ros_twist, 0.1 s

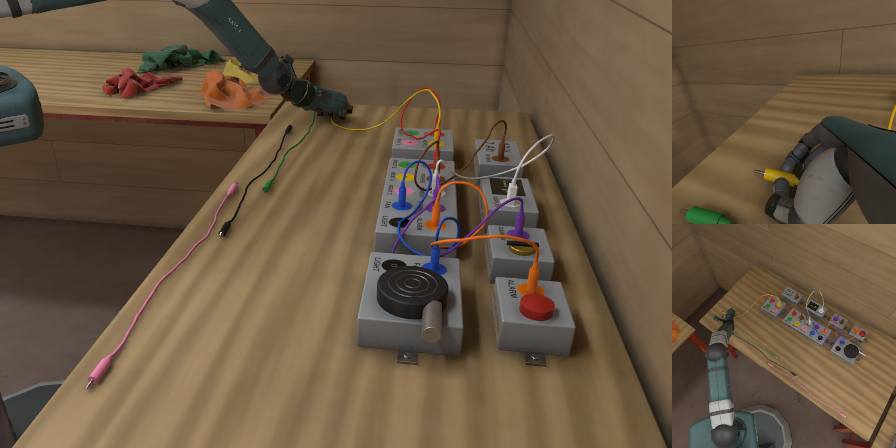R 844 23 3, 50 51 -70, 71 -70 0, 0, tips 18 36 106, 18 58 107, 7 44 65. Base. Camera -85 -1176 481, 55 70 -46, 79 -61 0

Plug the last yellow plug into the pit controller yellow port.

twist: {linear: {x: 0.003, y: -0.002, z: 0.079}, angular: {x: 0.00, y: 0.00, z: 0.00}}
gripper: {position: 0.000}
thumb: {thumb_x: 0.006, thumb_y: -0.013, thumb_z: 0.005}
index: {index_x: 0.002, index_y: 0.014, index_z: 0.006}
middle: {middle_x: 0.000, middle_y: 0.000, middle_z: 0.000}
cmd_vel: {linear: {x: 0.000, y: 0.000}, angular: {z: 0.00}}
